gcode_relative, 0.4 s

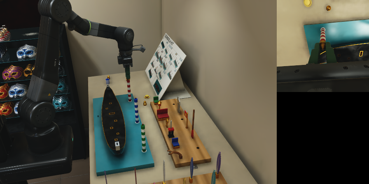R 491 263 181, 0 0 -100, 0 -100 0, 13. Base. Camera 353 -1007 805, 13 86 -50, 98 -18 -5

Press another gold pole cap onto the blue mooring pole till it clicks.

G91 G1 X0.0 Y0.7 Z2.8 A0.0 B0.0 C0.0 S32.6
